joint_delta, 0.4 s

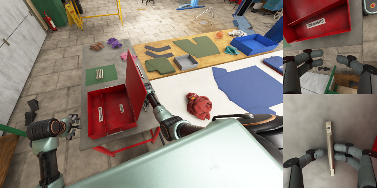R joints 21 -4 63 0 -84 -90, 525 -192 861, 0 6 -100, -2 100 6, 17, tips 0 -18 130, 12 16 131, -12 17 130. L joints -6 11 127 10 -98 -13, 441 267 1042, 37 0 -93, -87 34 -35, 27, tips 0 23 130, 12 -22 131, -12 -22 131. Torso joints 896. Base. Head -20 54. Camera 122 -25 1648, 54 -20 -81, -34 -94 0

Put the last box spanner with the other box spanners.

R501507496483502495499t500500500i500500500m500500500 L500500500500500500501t500500500i500500500m500500500 E500500
